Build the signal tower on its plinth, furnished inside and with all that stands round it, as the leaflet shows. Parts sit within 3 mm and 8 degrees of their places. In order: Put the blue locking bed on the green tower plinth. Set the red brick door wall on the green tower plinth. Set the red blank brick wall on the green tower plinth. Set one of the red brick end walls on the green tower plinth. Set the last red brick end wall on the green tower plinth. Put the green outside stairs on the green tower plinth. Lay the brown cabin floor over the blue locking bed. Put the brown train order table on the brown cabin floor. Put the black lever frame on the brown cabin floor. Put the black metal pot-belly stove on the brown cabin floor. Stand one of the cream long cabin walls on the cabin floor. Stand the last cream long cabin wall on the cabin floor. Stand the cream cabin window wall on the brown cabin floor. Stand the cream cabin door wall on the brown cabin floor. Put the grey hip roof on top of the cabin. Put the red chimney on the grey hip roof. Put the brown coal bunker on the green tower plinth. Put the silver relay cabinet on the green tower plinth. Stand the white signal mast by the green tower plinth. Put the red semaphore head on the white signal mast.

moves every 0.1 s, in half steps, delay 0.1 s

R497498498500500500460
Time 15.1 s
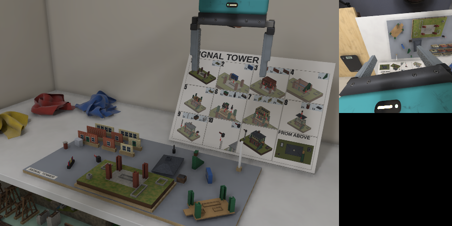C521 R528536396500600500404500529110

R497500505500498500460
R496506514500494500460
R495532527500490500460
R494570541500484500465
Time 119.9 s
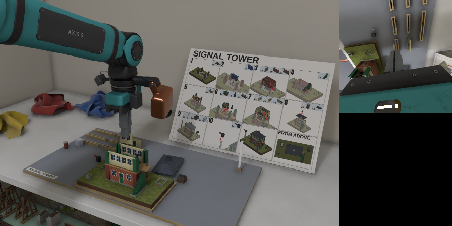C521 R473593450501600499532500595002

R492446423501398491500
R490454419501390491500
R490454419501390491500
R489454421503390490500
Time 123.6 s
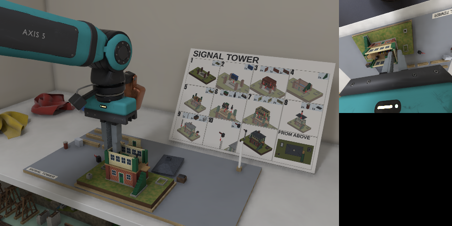C521 R469590421501600499410501544012

R498490499
R498476499
R498456499
R500438500
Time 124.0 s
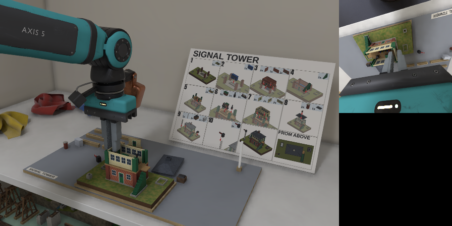C521 R469588421501600499410501544012

R498436499
R498444499
R500464507500510500500
R506480522500528500500
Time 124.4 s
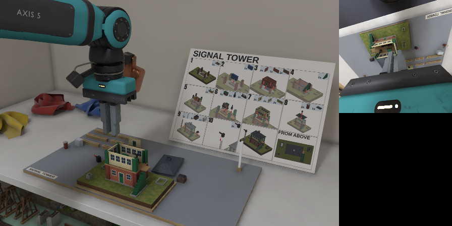C521 R469578422501600500411501545012

R510494546500554500500
R514498571500580500500
R518498592500602500500
R520498603502614501500
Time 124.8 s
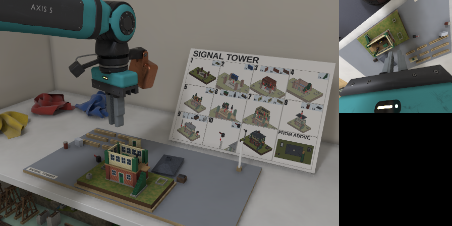C521 R471576431500600499432501574012

R521498606502618501500
R521498606501618498500
R520500600501612498500
R519502590501604498500
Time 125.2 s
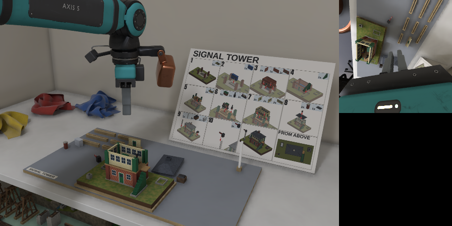C521 R475576450500600499498501600012

R513524568502580501500
R507560544500550500500
R502594520500524500500
R500614504
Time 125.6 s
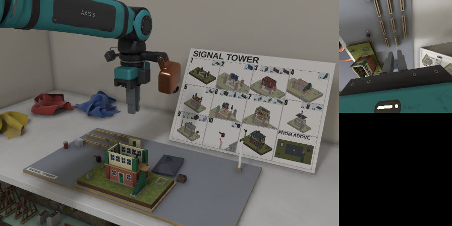C521 R478583462500600499543501590012

R498606499
R499584497
R498550499
R499522497
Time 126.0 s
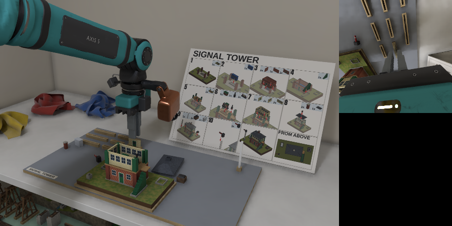C521 R478601462500600499545501590012

hold
hold
hold
R498498499500500500488
hold
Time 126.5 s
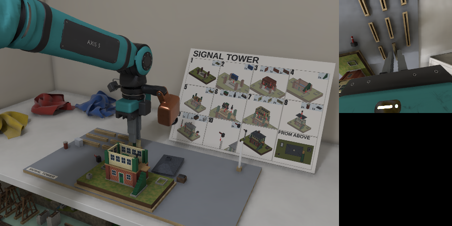C521 R478603462500600500544500590011

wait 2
R498496499
R498490499
R498480499
R498464496500498500500
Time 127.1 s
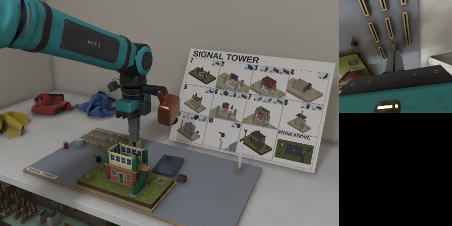C521 R478603462500600500544500590002

R500448493501494498500
R504432470499474497500
R509424442499452497500
R514430410499422495500
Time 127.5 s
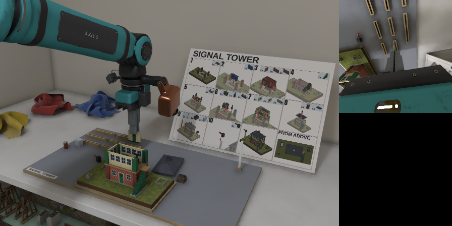C521 R478595461501600500540500592002

R517438389500402493500
R520448377501390491500
R521450375502388489500
R521452378503390490500
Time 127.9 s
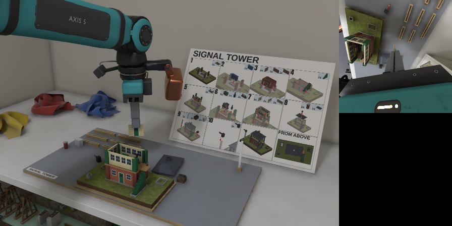C521 R481584443504600501486500599002

R518454383503394490500
R515464393504402493500
R512476405506414494500
R508498432504438498500
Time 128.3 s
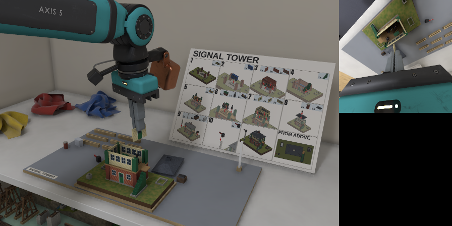C521 R485576422507599508428500569002

R505518461501462498500
R500524484
R500514493
hold
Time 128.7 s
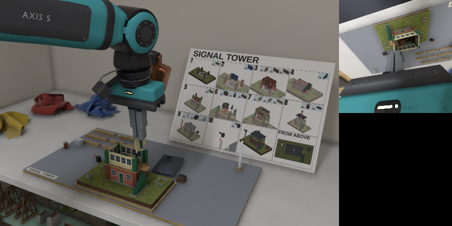C521 R486578413505599511411500545002

hold
R498498499
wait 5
R498502499503500499500
R498504499
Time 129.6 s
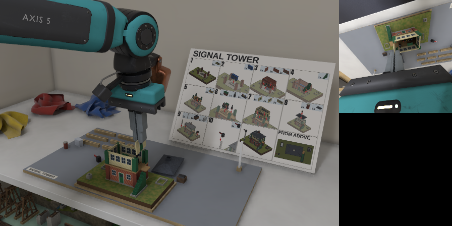C521 R486579413506599511411500545002

R497508498
R498510499
R497510498
R498508496497500501500
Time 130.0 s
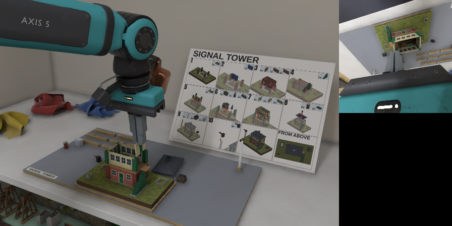C521 R486580413506599512411500545002

R498508499487500506500
R501510503478500510500
R503520507480500509500
R501526503
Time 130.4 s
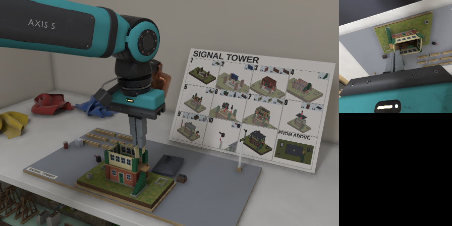C521 R486582413503600506411500545002

R498530499496500502500
R497528498
R498520499
hold
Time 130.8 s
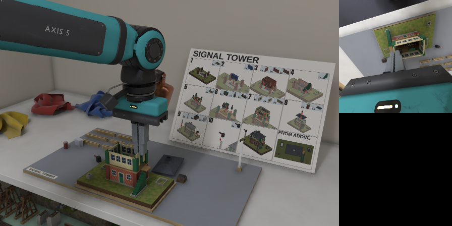C521 R486588413500600500411500545002

hold
hold
R498498499500500500514
R498498499500500500510
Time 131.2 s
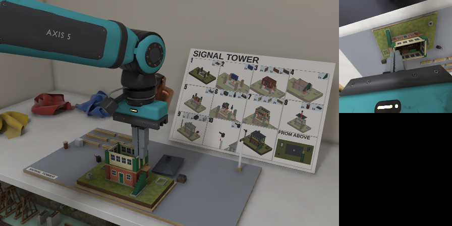C521 R486589413500600500411500545002

hold
hold
R498484499
R499464502
R510458515500498500500
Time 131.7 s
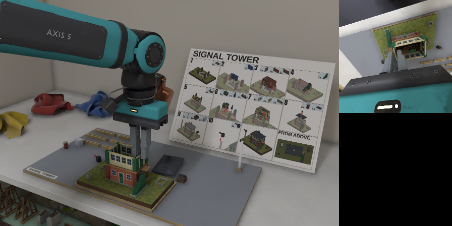C521 R486589413500600500411500545012

R524470538500494500500
R542500567500490500500
R557528592500486500500
R564548600500486500500
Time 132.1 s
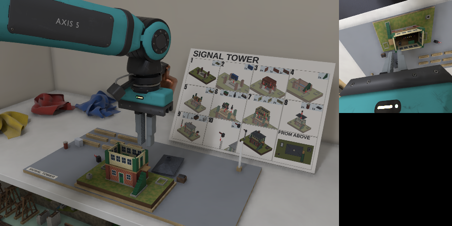C521 R490584419500600500409500542012

R563560598500486500500
R549562573500488500500
R529556545
R510540518
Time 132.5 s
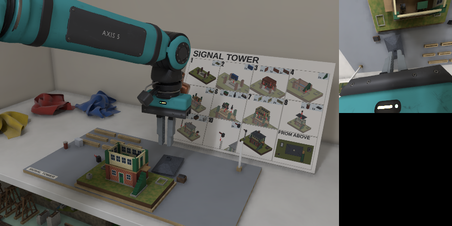C521 R501594436500600500406500534012

R500520504
hold
hold
hold
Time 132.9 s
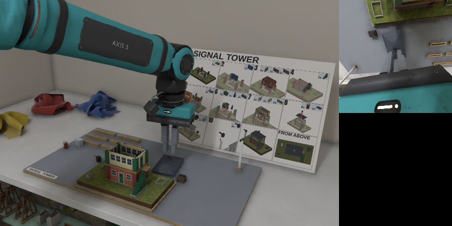C521 R503599439500600500406500533012

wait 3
R498502496500500500540
R497504493500500500540
R497508493500500500540
R497508493501498498527
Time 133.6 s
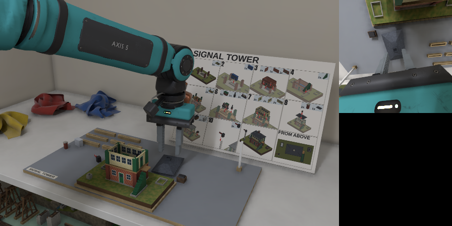C521 R503600439500600500406500533046

R495518492
R495528492
R496540495
R497540498
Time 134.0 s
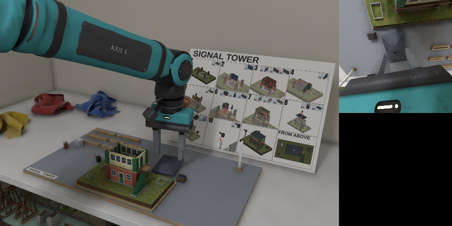C521 R502604437500600500405500532058

R497528498
hold
R498500499500500500500
hold
